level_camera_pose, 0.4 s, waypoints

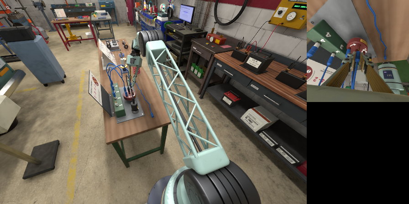R -203 629 845, -17 76 -63, 97 1 -24, 18. Camera 1585, 0 72 70, 100 0 0
R449657461483576437597501476018

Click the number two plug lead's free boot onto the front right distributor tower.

R449659461484576437597500475000
